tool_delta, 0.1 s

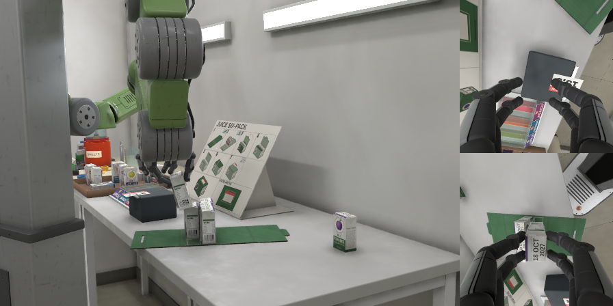R -134 218 1247, 26 96 7, -96 26 -12, 28, tips 19 -22 147, 18 22 146, -18 24 147, -18 -25 146. L -222 249 1555, 0 100 0, -77 0 -64, 45, tips 18 31 147, 18 -31 147, -18 -31 147, -18 30 146. Base. Camera 387, 0 13 99, 100 2 0

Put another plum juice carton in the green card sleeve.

R499507534500499497485t500506498i500492498m500493498r500507498 L500500500500500500499t500500500i500500500m500500500r500500501 B500500500
